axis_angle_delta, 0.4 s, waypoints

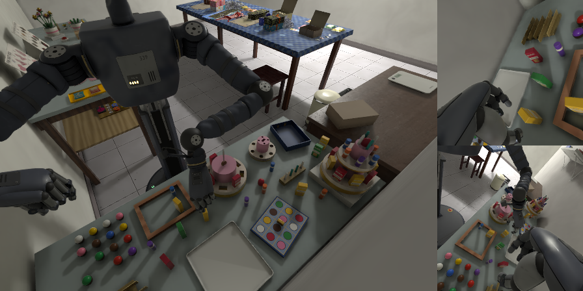R 541 -250 353, 0 0 -100, -21 98 0, 25, tips 15 19 125, 15 74 125, 6 43 74, -10 40 66, -21 39 59. L 535 63 113, 5 15 -99, -93 36 1, 28, tips 15 -17 124, 15 -77 125, 7 -43 74, -10 -40 66, -21 -39 59. Base. Camera 876 16 740, -65 22 -73, 38 93 -5

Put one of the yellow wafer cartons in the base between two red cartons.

right position: 0.0 0.0 0.0; rotation: 0.05 0.68 0.73 0.2; gripper: 2.5; thumb: 0.0 0.0 0.0; index: 0.0 0.1 0.0; middle: 0.0 0.0 0.0; ring: 0.0 0.0 -0.1; little: 0.0 0.0 -0.1
left position: 0.9 -0.5 -2.5; rotation: 0.05 -0.03 1.00 17.0; gripper: 2.8; thumb: 0.0 0.0 0.0; index: 0.0 0.1 0.0; middle: 0.0 0.0 0.0; ring: 0.0 0.0 0.0; little: 0.0 0.0 0.0
